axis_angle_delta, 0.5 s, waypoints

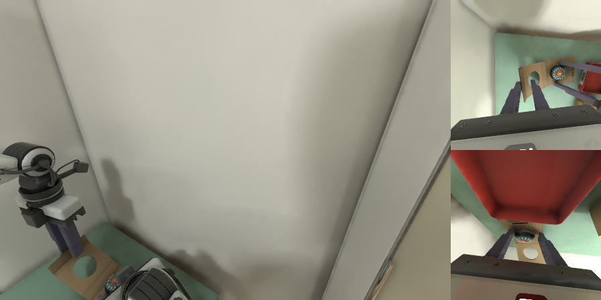R 515 196 20, 53 50 -69, -68 73 0, 69. L 578 305 103, 1 3 -100, -45 -89 -3, 28. Base. Camera 160 -15 570, 87 -15 -46, -16 -99 0

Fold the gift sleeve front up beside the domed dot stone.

right position: 0.5 0.3 0.2; rotation: -0.58 0.82 0.01 0.4; gripper: 7.6
left position: 0.0 -0.1 3.4; rotation: -0.73 0.68 0.00 0.7
base: 0.0 0.0 0.0
